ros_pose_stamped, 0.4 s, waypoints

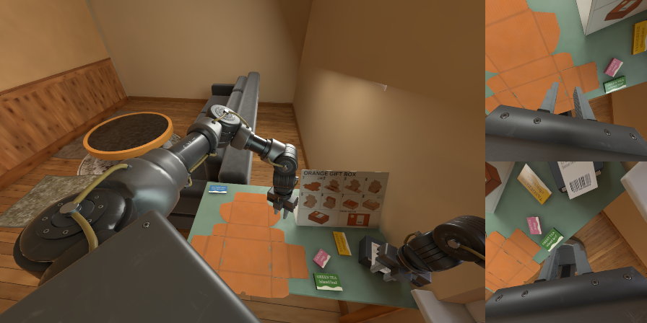R 552 -165 209, -1 10 -100, 6 -99 -10, 29. L 529 199 209, 0 -10 -100, 6 -99 10, 30. Base. Head 41 41. Camera 115 55 858, 57 49 -66, 65 -76 0
right_pose: {position: {x: 0.5520, y: -0.1648, z: 0.2091}, orientation: {x: -0.998, y: -0.029, z: 0.002, w: 0.048}}
right_gripper: {position: 0.0286}
left_pose: {position: {x: 0.5291, y: 0.1987, z: 0.2088}, orientation: {x: 0.998, y: 0.031, z: 0.000, w: 0.049}}
left_gripper: {position: 0.0298}
base: {forward: 0.0000, left: 0.0000, turn_left: 0.000}
head: {pan: 0.710, tilt: 0.719}

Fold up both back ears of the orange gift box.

right_pose: {position: {x: 0.5513, y: -0.1650, z: 0.2093}, orientation: {x: -0.998, y: -0.029, z: 0.001, w: 0.048}}
left_pose: {position: {x: 0.5280, y: 0.1987, z: 0.2096}, orientation: {x: 0.998, y: 0.031, z: 0.001, w: 0.050}}
base: {forward: 0.0004, left: 0.0001, turn_left: 0.227}
